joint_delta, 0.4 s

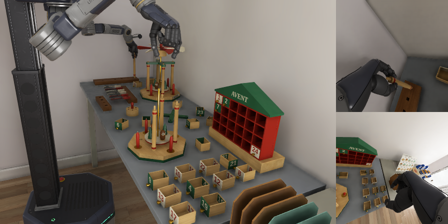R joints 89 83 -49 76 65 -91 6, 404 -621 444, 0 0 -100, 86 -50 0, 22, tips 15 21 124, 15 73 126, 7 43 74, -10 40 66, -21 39 59. L joints 72 75 -80 39 53 -52 35, 488 727 199, 1 0 -100, -50 -86 0, 10, tips 15 -34 124, 23 -60 125, 6 -59 125, -10 -41 57, -22 -41 52. Torso joints 651. Base. Camera 209 -1388 568, 24 90 -37, 97 -25 4

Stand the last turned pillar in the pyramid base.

R500500500500500500500501t500500500i501500499m500500500r500500500l500500500 L505522487512522485503490t501488496i499506498m500507497r499498499l500500500 B500500500
